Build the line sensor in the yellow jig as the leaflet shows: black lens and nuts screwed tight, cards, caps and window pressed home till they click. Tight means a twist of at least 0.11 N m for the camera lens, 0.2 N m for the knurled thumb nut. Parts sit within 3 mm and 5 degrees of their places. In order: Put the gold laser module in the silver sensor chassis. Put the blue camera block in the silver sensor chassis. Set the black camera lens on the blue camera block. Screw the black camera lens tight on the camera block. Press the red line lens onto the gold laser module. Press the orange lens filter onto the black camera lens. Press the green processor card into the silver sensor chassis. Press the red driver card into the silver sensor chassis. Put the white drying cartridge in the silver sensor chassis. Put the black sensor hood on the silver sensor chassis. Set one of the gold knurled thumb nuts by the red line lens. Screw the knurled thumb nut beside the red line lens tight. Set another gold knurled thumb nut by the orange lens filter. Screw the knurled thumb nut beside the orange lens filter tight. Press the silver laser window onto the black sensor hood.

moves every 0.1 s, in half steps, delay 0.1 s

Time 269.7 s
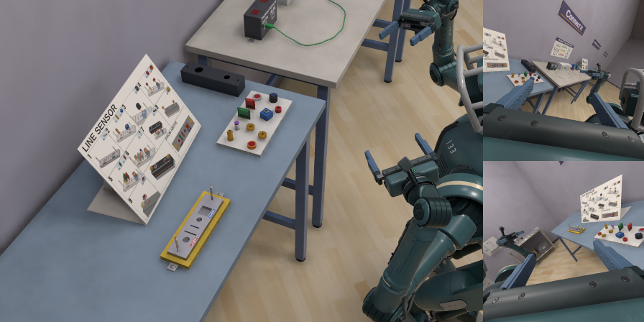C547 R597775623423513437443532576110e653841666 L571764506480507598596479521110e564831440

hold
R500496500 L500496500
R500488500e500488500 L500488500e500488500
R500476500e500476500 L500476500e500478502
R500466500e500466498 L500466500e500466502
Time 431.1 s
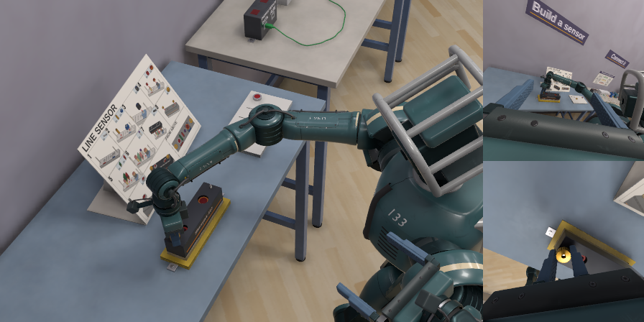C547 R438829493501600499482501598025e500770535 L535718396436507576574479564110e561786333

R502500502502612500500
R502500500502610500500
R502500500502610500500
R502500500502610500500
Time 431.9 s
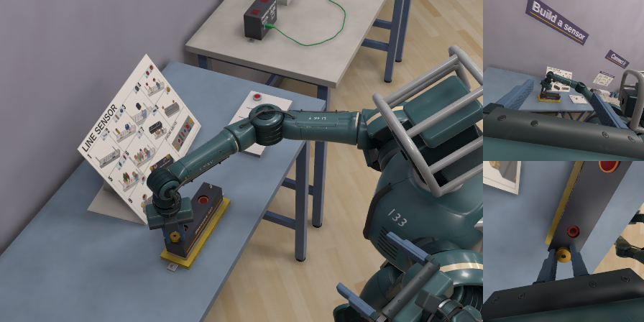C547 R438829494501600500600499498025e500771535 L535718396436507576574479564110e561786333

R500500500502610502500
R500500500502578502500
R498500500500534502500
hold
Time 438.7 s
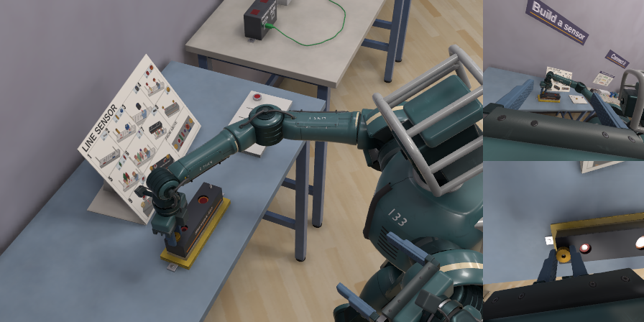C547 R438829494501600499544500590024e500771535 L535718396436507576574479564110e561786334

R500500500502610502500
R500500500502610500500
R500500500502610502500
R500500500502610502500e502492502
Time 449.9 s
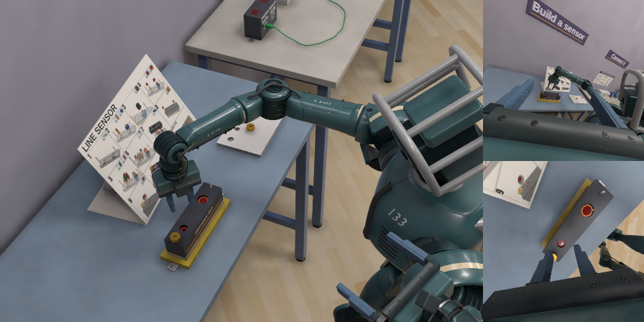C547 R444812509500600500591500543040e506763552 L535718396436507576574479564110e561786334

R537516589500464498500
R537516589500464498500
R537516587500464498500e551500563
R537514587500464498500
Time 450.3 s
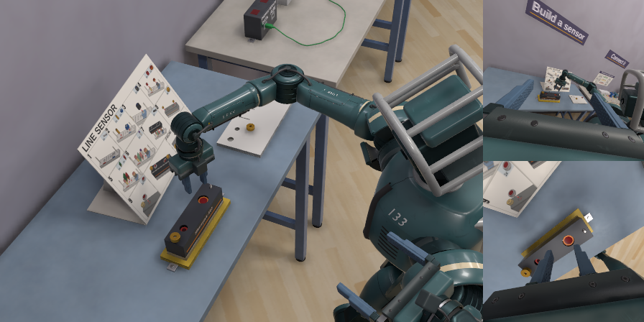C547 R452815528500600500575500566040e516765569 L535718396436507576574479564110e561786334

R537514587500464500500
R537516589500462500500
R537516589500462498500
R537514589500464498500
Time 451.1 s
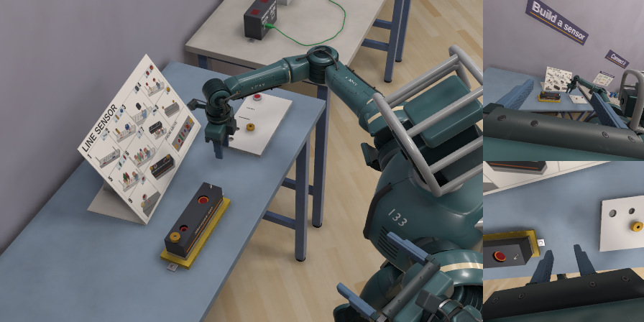C547 R469822567499600500529501596040e541767589 L536718396436507576574479564110e561786334

R537514589500464500500
R537514587500464500500
R537516589500462500500
R537516589500462500500
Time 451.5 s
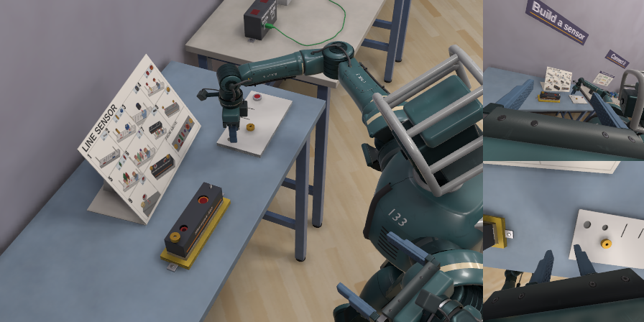C547 R477825586499600499501501600040e552768593 L536718396436507576574479564110e561786334

R537514587500464498500
R536514581500466498500
R529518571500468500500
R519524548500478500500
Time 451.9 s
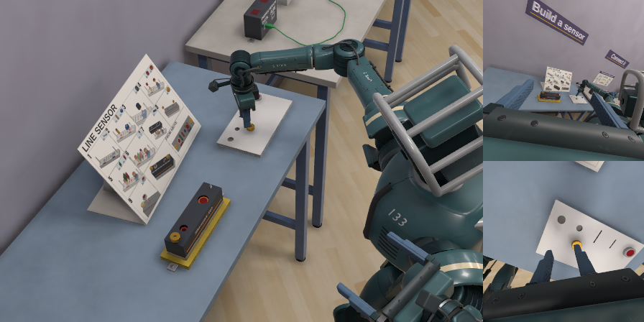C547 R486829606500600499472501596040e560768596 L535718396436507576574479564110e561786334

R510528524
R503518507
R500506500
hold
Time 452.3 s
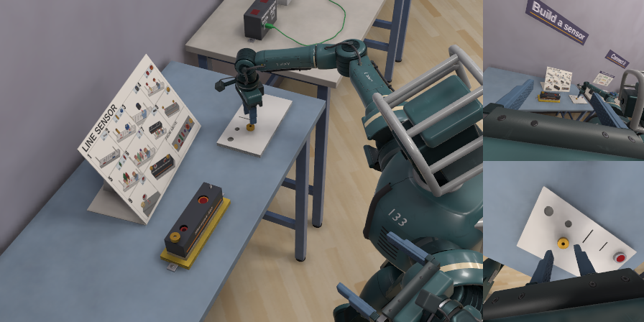C547 R488834611500600499465501594040e561769596 L535718396436507576574479564110e561786334

hold
R498516500
R498532498
R500540498
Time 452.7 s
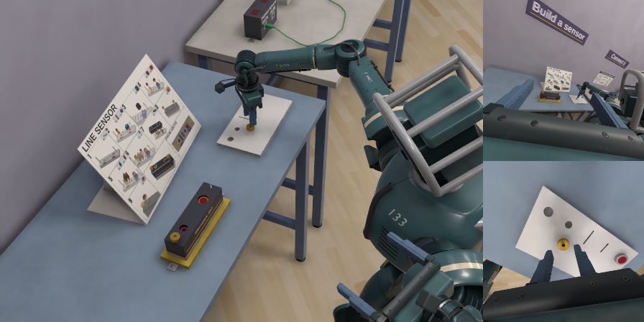C547 R487836611500600499465501594040e560769596 L536718396436507576574479564110e561786334

R502542500
R500534500
R500524500
R500512500
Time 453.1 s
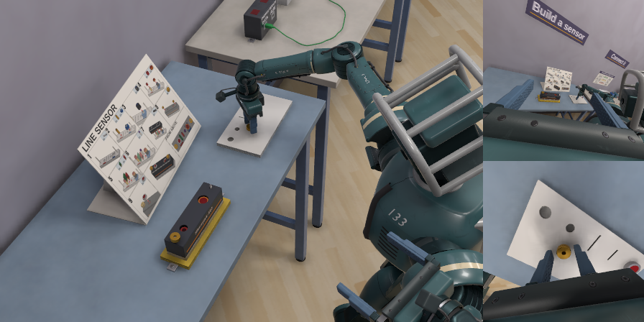C547 R487844611500600499465501594040e559770595 L535718396436507576574479564110e561786334

hold
hold
R500500500500498500460
hold
hold
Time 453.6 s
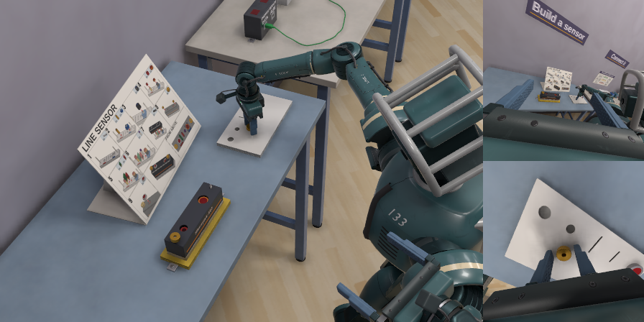C547 R487845611500600499465501594035e558771595 L535718396436507576574479564110e561786334

hold
hold
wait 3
R498490500500496500500
R497480495500490500500
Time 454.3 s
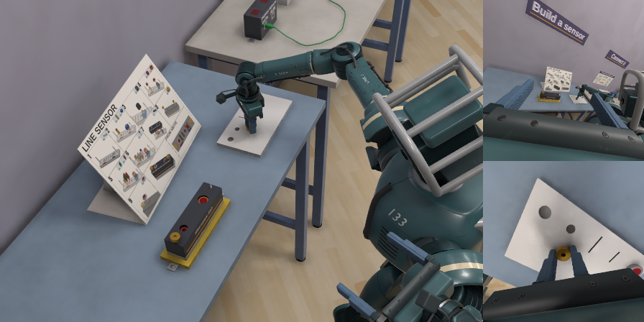C547 R487845611500600499464501593026e558770595 L535718396436507576574479564110e561786334

R493474479500480500500
R486470461500470500500
R475468439500466500500
R468470420500464500500e478494497
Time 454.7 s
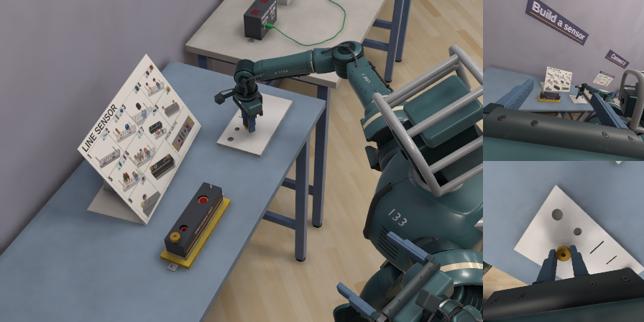C547 R485839605499600499449500586026e558770595 L536718396436507576574479564110e561786334

R468474418500464500500e474492496
R470476420498462500500
R472476423498462498500
R471476425500462500500
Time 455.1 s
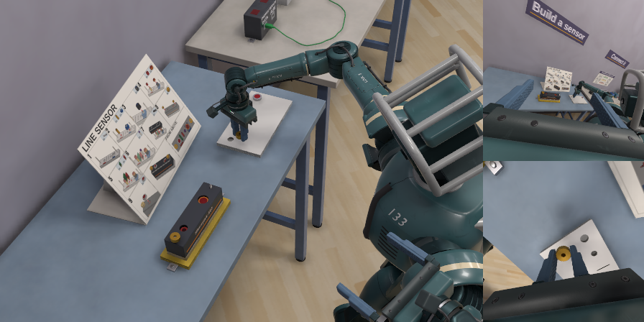C547 R478833587500600499427500568026e552769593 L535718396436507576574479564110e561786334

R471478425500464500500
R471478425500464500500
R471478425500462500500
R471476425500462500500
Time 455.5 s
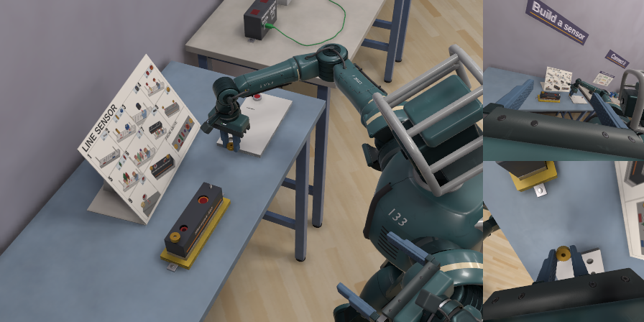C547 R472828571500600500411500545026e543768590 L535718396436507576574479564110e561786334

R471476425500462500500
R469476424498462500500e451490474
R471478425498464500500e452488468
R471478427500464500500e453490466
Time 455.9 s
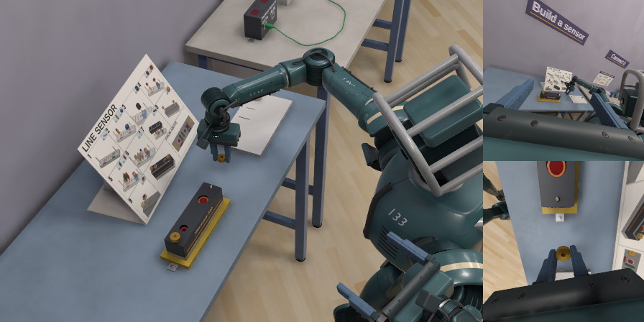C547 R466823555500600500402500517026e533767584 L535718396436507576574479564110e561786334

R473480429500464500500e457494467
R475484437500468500500e461494467
R484502459500480500500
R493520481500490500500
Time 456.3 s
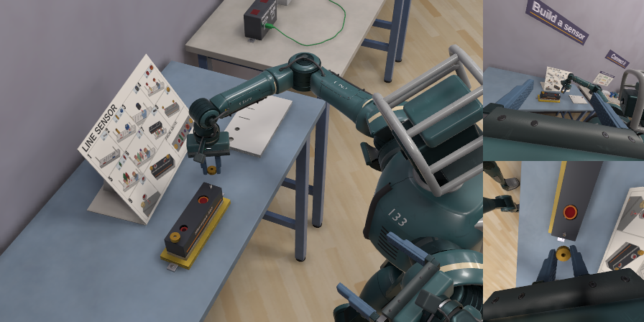C547 R461819542500600500400500495026e526766579 L535718396436507576574479564110e561786334

R499518494
R500506498
R500500500
hold
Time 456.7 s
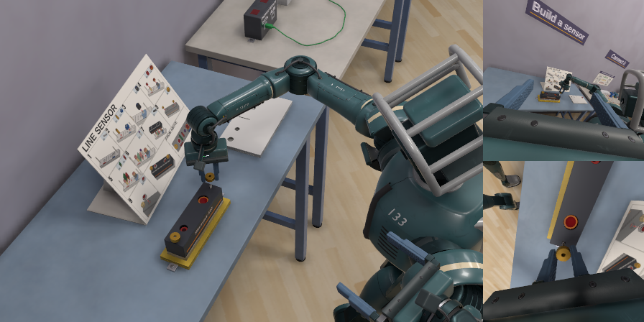C547 R460822539500600500400500490026e524767577 L535718396436507576574479564110e561786334

hold
R500504498
R499506496
R499508494
R499508494
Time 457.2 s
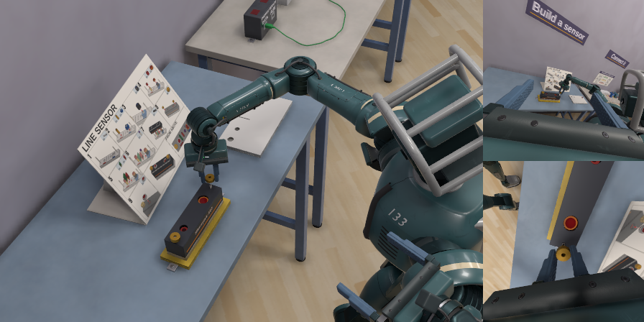C547 R459823538500600500400500490026e524767577 L535718396436507576574479564110e561786334

R501510496
R500510498
R500510498
R500510500
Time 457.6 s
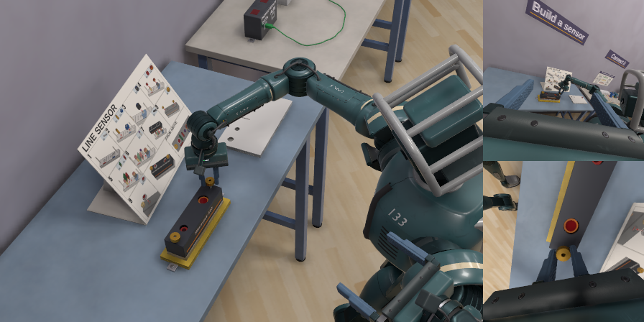C547 R459826537500600500400500490026e523768577 L535718396436507576574479564110e561786334

R500508500
R500508500
R500510500
R500510500
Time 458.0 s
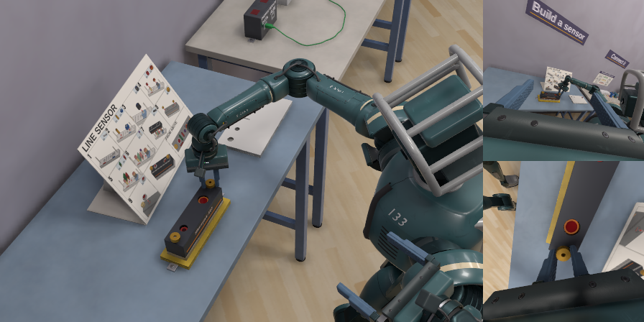C547 R459828538500600500400500490026e523769577 L535718396436507576574479564110e561786334

hold
hold
R500502500500520500500
R500504500500558502500
